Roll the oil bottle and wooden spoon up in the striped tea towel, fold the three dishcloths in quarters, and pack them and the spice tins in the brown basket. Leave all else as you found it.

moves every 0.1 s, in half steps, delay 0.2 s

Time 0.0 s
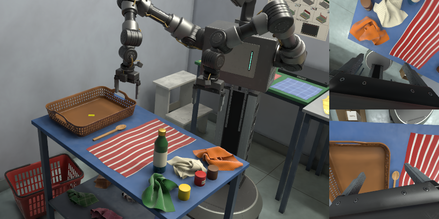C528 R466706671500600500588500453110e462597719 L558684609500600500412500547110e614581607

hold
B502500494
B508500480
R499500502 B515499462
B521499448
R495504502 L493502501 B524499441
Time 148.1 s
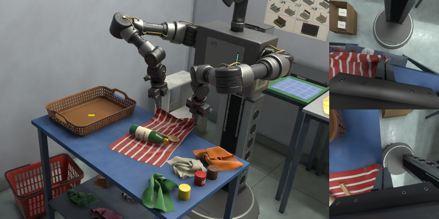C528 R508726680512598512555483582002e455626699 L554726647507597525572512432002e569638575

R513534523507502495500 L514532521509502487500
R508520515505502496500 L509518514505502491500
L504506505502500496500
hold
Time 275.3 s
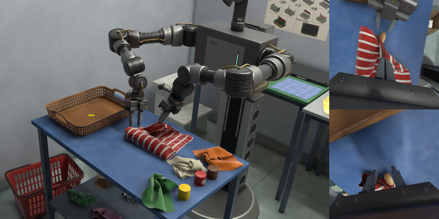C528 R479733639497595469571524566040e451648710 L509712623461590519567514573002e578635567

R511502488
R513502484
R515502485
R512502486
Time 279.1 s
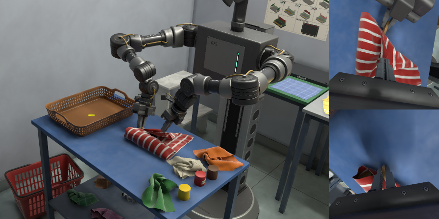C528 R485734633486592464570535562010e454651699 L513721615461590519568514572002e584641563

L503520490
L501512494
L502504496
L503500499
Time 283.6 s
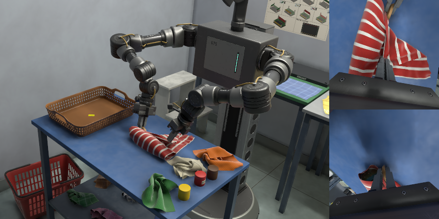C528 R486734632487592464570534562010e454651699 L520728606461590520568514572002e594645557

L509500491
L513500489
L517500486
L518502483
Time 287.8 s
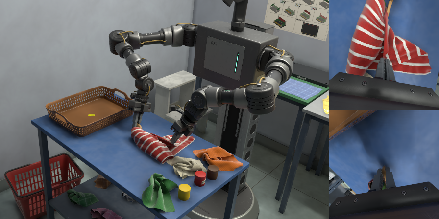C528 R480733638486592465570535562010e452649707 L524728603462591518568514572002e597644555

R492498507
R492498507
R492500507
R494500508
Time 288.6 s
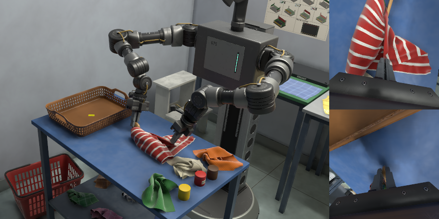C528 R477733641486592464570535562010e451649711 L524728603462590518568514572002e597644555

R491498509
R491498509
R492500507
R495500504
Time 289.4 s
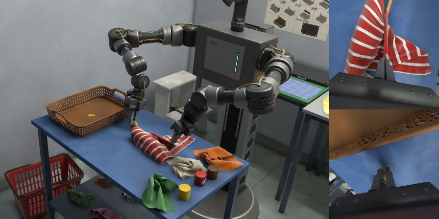C528 R475733643486592464570535562010e450649715 L524728603462591518568514572002e597644555

R496500503
R494498506
R494498508
R494498508
R492498507
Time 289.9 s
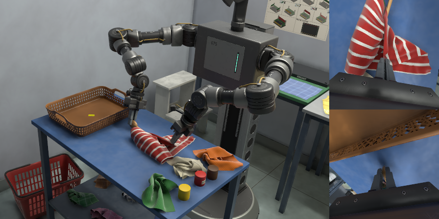C528 R474732644486592464570535562010e450649716 L524728603462591518568514572002e597644555

R492498507
R492498507
R494500508
R494500508
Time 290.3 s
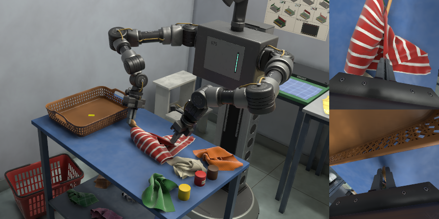C528 R472732646486592464570535562010e450649719 L524728603462590518568514572002e597644555

R494498508
R492498507
R492498507
R492498507
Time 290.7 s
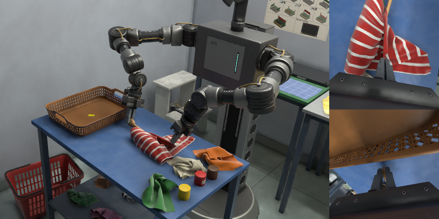C528 R471732647486592464570535562010e449649721 L524728603462590518568514572002e597644555

R494498508
R494500506
hold
hold
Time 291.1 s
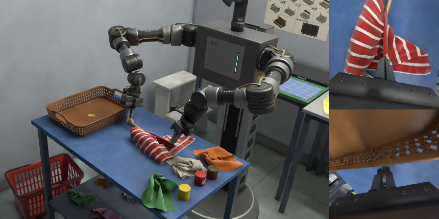C528 R469732649486592464570535562010e449648723 L524728603462590518568514572002e597644555

hold
hold
hold
hold
hold
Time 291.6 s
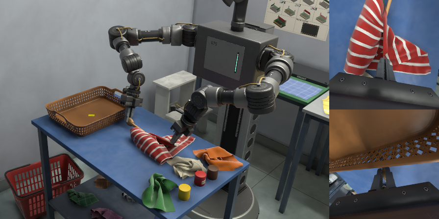C528 R469732649486592465570535562010e449648724 L524728603462591518568514572002e597644555

hold
hold
hold
hold
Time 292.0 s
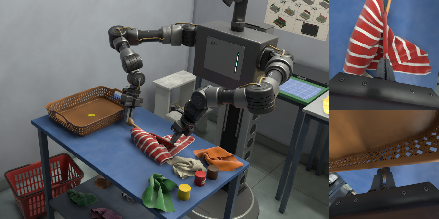C528 R469732649486592465570535562010e449648724 L524728603462591518568514572002e597644555

hold
hold
hold
hold
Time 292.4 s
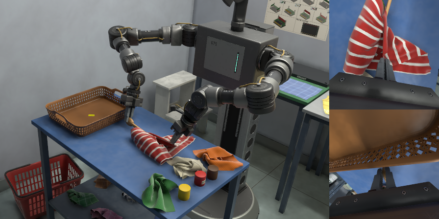C528 R469732649486592465570535562010e449648724 L524728603462591518568514572002e597644555

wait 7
R503488499504500505500
R503478499510500510500
R501474498514500512500
R501472498513500514500
R501472498511500513500e506458442
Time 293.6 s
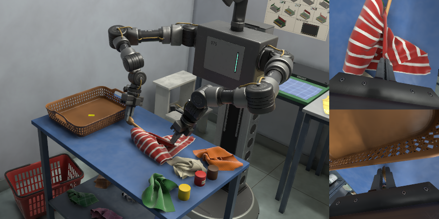C528 R469730649483593468569535563010e449646720 L524728603462591518568514572002e597644555

R501472498511500513500e512452440
R502474501513500514500e515450442
R503472499513500514500e519454440
R501474498514500512500e521458443
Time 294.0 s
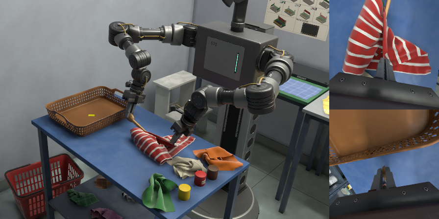C528 R469724649474593476566535567010e451638708 L524728603462591518568514572002e597644555

R498472499512500511500e521456452
R494480508507500508500e512466477
R488488514e503476504
R486492517e498482517
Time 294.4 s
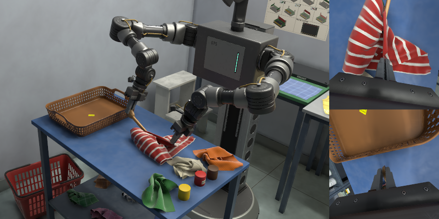C528 R469718648465593485562535570010e455628697 L524728603462591518568514572002e597644555

R485492519e500480516
R483492518e499480518
R484492517502502501500e498482517
R486492517e498482517
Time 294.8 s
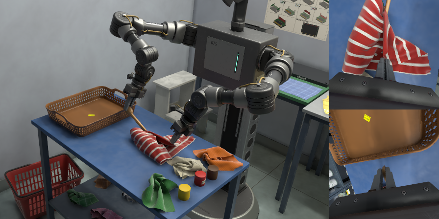C528 R467716652464592485562535570010e455623699 L524728603462590518568514572002e597644555

R487492516e499480518
R487492516e498484521
R487492516e498484521
Re500486513
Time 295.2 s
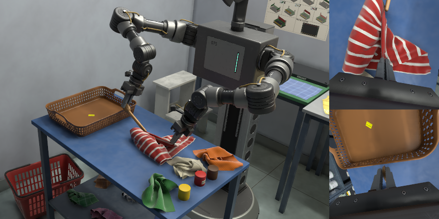C528 R464714655464592486562535570010e455619703 L524728602462591518568514572002e597644555

hold
R500500500
hold
hold
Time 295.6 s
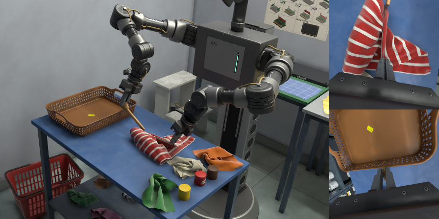C528 R462714657464592486562535570010e455617706 L524728603462591518568514572002e597644555

hold
R502498492490504490500
R502494483482508479500
R500492479477508474500
R500492479477508474500
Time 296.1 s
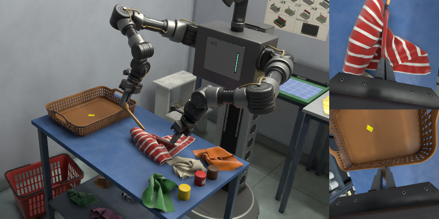C528 R462713657466593484564535569010e454617708 L524728602462591518568514572002e597644555

R502492479477510474500
R501492478478512477500
R494498477487520486500
R488506475495530493500
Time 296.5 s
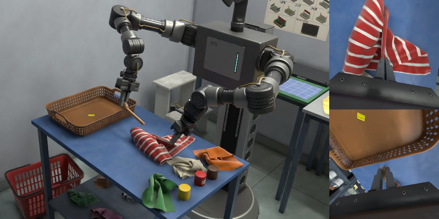C528 R462712652482594471575532558010e451622723 L524728603462591518568514572002e597644555

R486510472501534498500
R486510472503536499500e506490446
R487508473501536498500
R488508475501534498500
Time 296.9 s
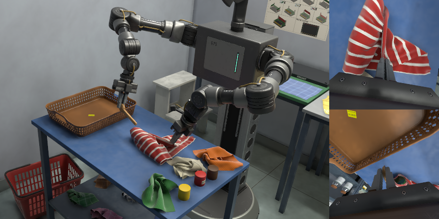C528 R460713647483593469587530540010e450624720 L524728603462591518568514572002e597644555

R487510477503534499500
R486510475503536499500
R486510475501536498500
R488508475501536498500
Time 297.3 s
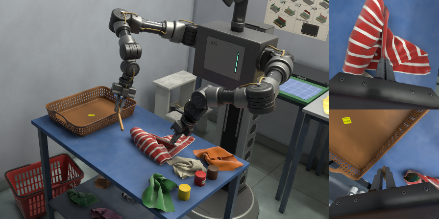C528 R457715641477594476595528517010e452623709 L524728603462591518568514572002e597644555

R488508475501536498500
R488508475503534499500
R488510475503534499500
R488512475500534500500e518506453
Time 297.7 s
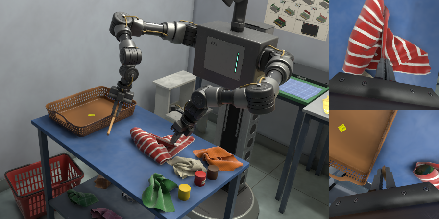C528 R454717636472595484596526490010e455625698 L524728603462591518568514572002e597644555

R490518481501526498500
R493526487504518497500
R494532494504516497500
R493534492504516497500
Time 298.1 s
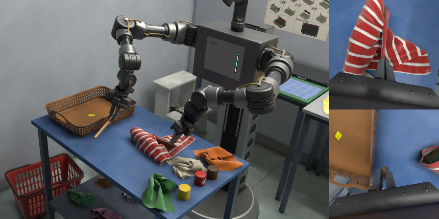C528 R452720631471595492591526469010e459627689 L524728602462591518568514572002e597644555

R493534492504514497500
R494532490504514497500
R493532492503514499500
R495530493503514499500
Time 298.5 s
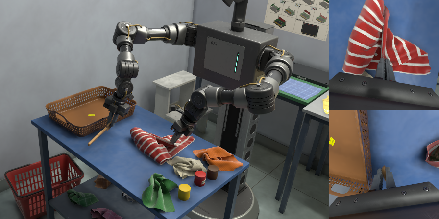C528 R450727629472596499588525459010e461633683 L524728603462591518568514572002e597644555

R497522496501508498500
R499512497
R500510500500500500500
R502510501
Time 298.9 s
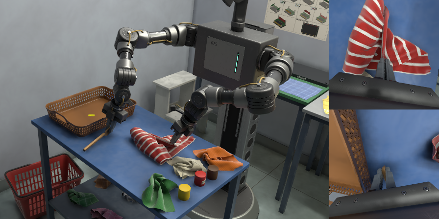C528 R449733627474596503584524452010e463638678 L524728603462591518568514572002e597644555

hold
hold
R502504501501500498518
hold
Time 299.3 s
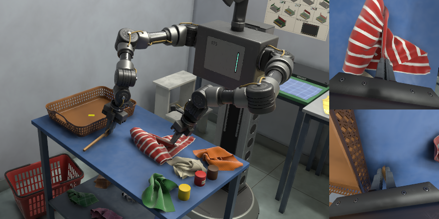C528 R449734627473596503584525451010e463639678 L524728603462591518568514572002e597644555

R502502501
hold
R503492499
R503486499
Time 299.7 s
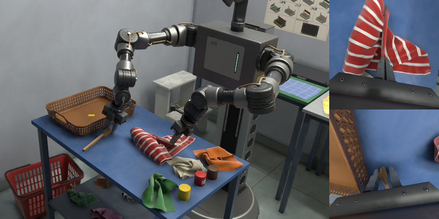C528 R449735627474596503584525451028e463639678 L524728603462591518568514572002e597644555

R504480500
R506476501
R509466500
R510462499e502468501
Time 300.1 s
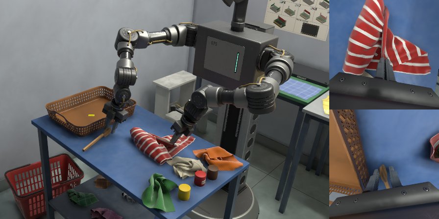C528 R450732627474596503584524451028e463637678 L524728603462591518568514572002e597644555

R508474498
R504490500
hold
hold
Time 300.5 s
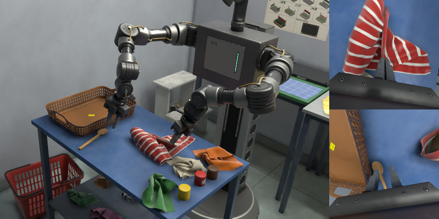C528 R451726627474596503584524451028e463632679 L524728603462591518568514572002e597644555

R507496504496488498538
R515492506493476496500
R519490508492470494500
R518490509492470494500
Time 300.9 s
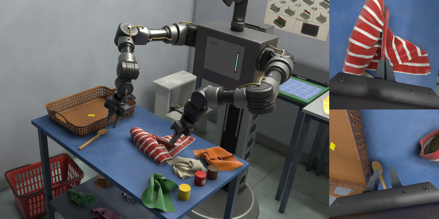C528 R452725627474597501586524454028e463632680 L524728602462591518568514572002e597644555

R518490509490470493500
R519490508492470494500
R519490508491470495500
R520490509491472495500
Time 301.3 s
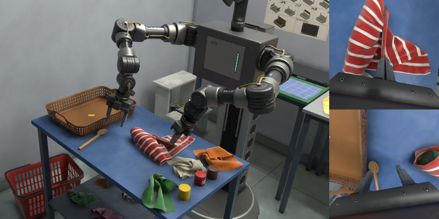C528 R456723629480597490595517473066e458630690 L524728603462591518568514572002e597644555

R519492510492472494500
R518492509492470494500e487494541
R519490508492470494500
R520490509492470494500
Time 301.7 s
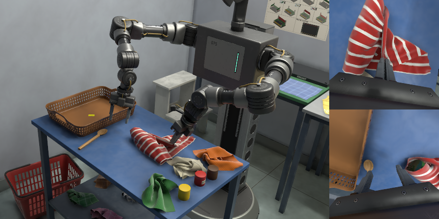C528 R460721631486597480599512494066e454629698 L524728603462591518568514572002e597644555

R523500508493470492500
R524512506493470492500
R523518503493468492500
R525518504494466490500
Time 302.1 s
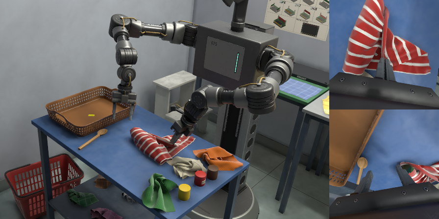C528 R465720633497596473598508516066e452629706 L524728603462591518568514572002e597644555

R525518504494468490500
R525518504493468492500
R524518506495468493500e497512510
R521514507495470493500e500508504
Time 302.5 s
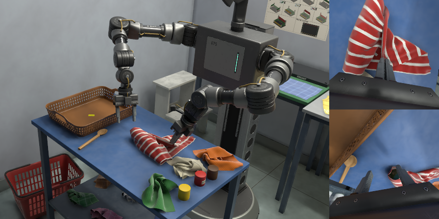C528 R470724634510595469592503539066e451634711 L524728603462591518568514572002e597644555

R514508503497480494500e498502504
Re500504500
R500500500500500500500
R500500500
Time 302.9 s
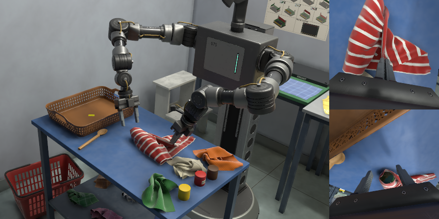C528 R474727635521593469582500557066e450636712 L524728603462591518568514572002e597644555

hold
hold
hold
R492486494502500505500 L489494524500498500500
R484474487503500511500 L476486549501498498500
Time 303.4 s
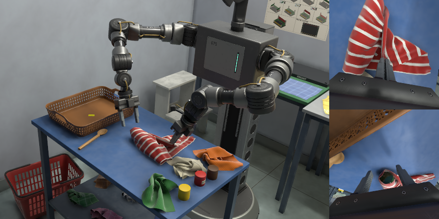C528 R474727635521593469582500557066e450636712 L524728603462591518568514572002e597644555

R479468484505500512500 L471482557501498498500
R479468484505500512500 L470482556501496498500
R480468482506502514500 L471484557501496498500
R480470482505502512500 L472486556499496497500e443482538
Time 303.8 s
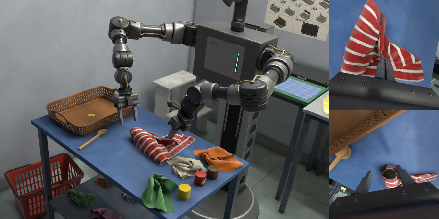C528 R471723632516594471582504557066e451632709 L520725611462591518567513573002e590643559

R481474481502500508500 L470496556500496496500
R483480482 L468506555500494496500
R481480481 L467512557500494496500
R481480481 L466514554498494495500
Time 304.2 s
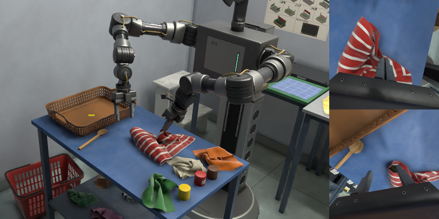C528 R467716628508596474582508557066e453626704 L514723623464592517565512575002e578641567

R483480482 L469514554498492495500
R484482483e509484484 L469512554500492496500
R489488487 L475514543499496497500
L479518534499498497500
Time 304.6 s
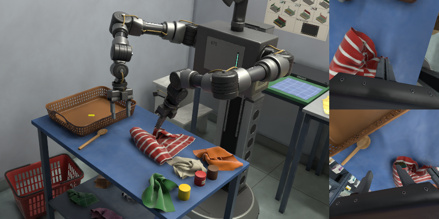C528 R463712624508596474582509557066e454624701 L506726635467593515562509578002e566643579

R499500497 L482522529499496497500
R498500499 L483522527e479508534
R498498499 L485520528499498497500
R499498497 L484520530499498497500
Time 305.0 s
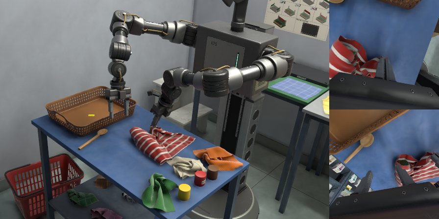C528 R461710623508596474582509557066e455623699 L501730643469594514559508580002e559646588

R499500497 L484522530
L482518525501498498500
R498498499 L490512515
L497502505500498500500
